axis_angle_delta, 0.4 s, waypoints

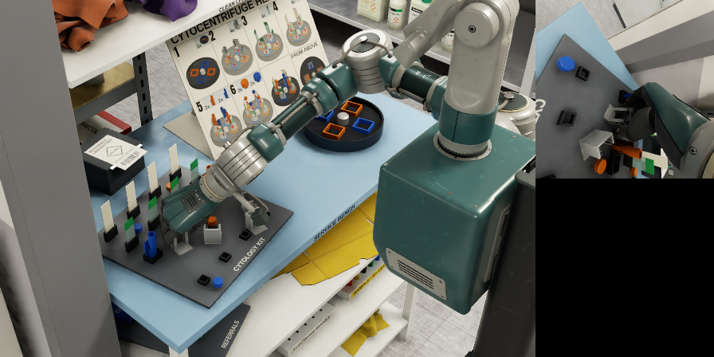R 542 134 42, 45 -9 -89, 18 98 -1, 20, tips 15 23 125, 15 72 125, 6 43 74, -10 41 65, -22 40 59. Base. Camera -343 834 1113, 52 -56 -64, -74 -68 0

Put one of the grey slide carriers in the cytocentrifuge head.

position: -0.1 0.1 -0.4; rotation: 0.27 -0.93 0.26 0.1; gripper: 1.4; thumb: 0.0 0.5 0.0; index: 0.0 -0.4 0.0; middle: 0.0 0.0 0.0; little: 0.0 0.0 0.0
base: 0.0 0.0 0.0
